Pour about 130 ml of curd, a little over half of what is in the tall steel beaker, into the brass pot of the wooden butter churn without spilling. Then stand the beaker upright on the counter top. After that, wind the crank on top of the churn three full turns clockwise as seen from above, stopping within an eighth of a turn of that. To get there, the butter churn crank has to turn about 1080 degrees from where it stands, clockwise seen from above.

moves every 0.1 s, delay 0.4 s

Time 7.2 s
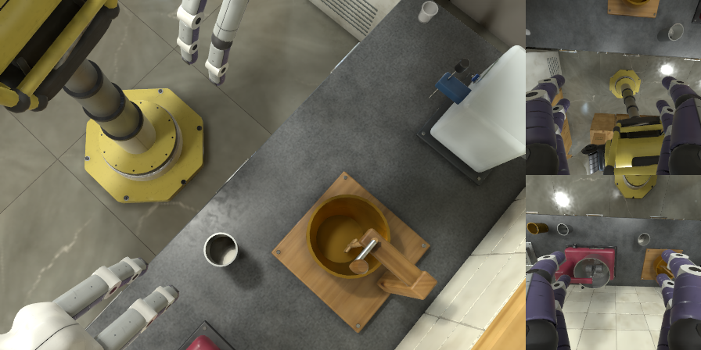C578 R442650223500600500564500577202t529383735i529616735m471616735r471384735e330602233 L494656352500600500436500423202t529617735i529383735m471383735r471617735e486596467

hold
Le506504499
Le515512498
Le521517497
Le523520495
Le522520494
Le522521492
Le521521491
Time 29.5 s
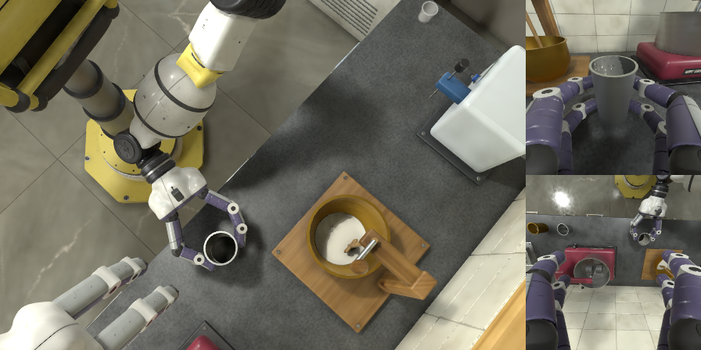C578 R442650223500600500564500577202t529383735i529616735m471616735r471384735e330602233 L474770261560527425422500437065t530545734i529454735m471451735r471547734e492667375

Li500494500m500495500r500505500
Li500499500m500499500
hold
hold
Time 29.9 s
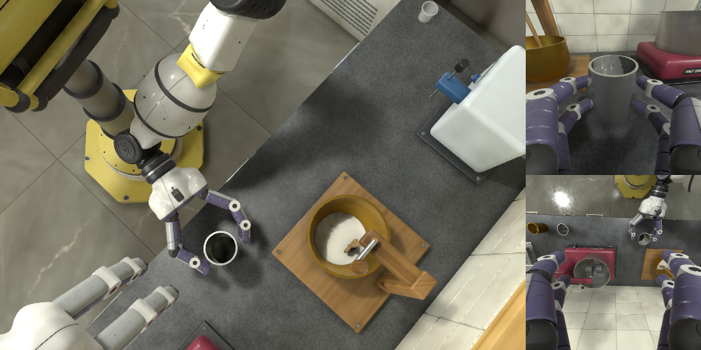C578 R442650223500600500564500577202t529383735i529616735m471616735r471384735e330602233 L474770261560527425422500437104t530565734i529435735m471434735r471565735e492667375

hold
hold
L499499502
L495498507
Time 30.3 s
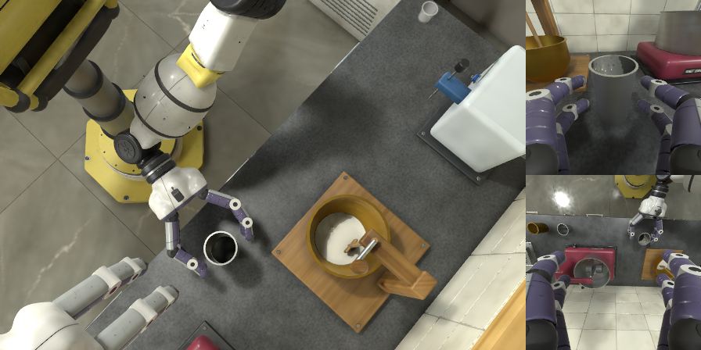C578 R442650223500600500564500577202t529383735i529616735m471616735r471384735e330602233 L474770261560527425422500437114t530570735i529430735m471430735r471570734e492667375

L489495514
L484492520
L480487524
L479482527e495486501
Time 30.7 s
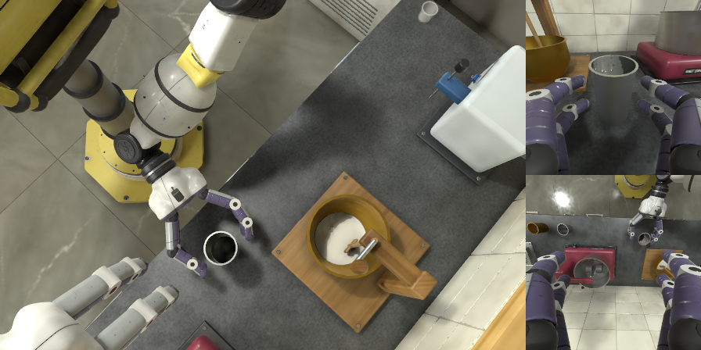C578 R442650223500600500564500577202t529383735i529616735m471616735r471384735e330602233 L474770261560527425422500437114t530570735i529430735m471430735r471570734e492667375

L479475527
L480466524
L484463520
L487465516
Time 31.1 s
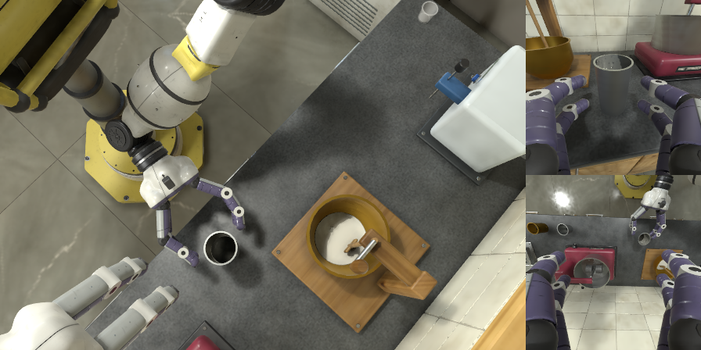C578 R442650223500600500564500577202t529383735i529616735m471616735r471384735e330602233 L468767269560528425422500438114t530570735i529430735m471430735r471570734e492664376

L490472512
L493480508
L495486505e496489501
L498494502
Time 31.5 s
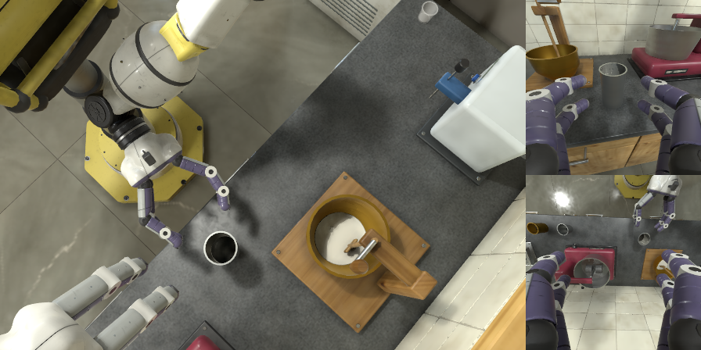C578 R442650223500600500564500577202t529383735i529616735m471616735r471384735e330602233 L459754279559528425421500438114t530570735i529430735m471430735r471570735e492655379

hold
hold
hold
hold
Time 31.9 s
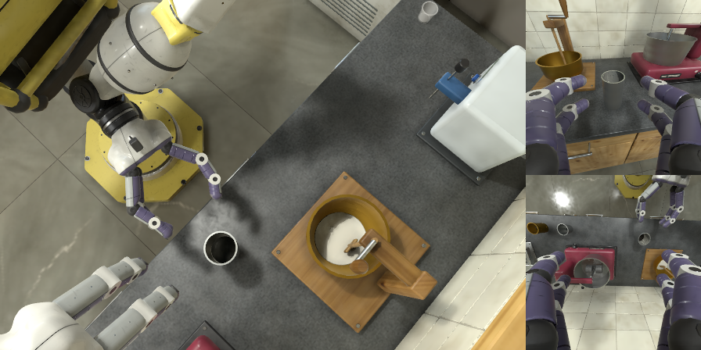C578 R442650223500600500564500577202t529383735i529616735m471616735r471384735e330602233 L456745283560528425422500438114t530570735i529430735m471430735r471570735e491649382

hold
Lt500487504i500505503m500505503r500495503
Lt500451508i500517509m500517509r500483509
Lt500416500i500537513m500537513r500463513
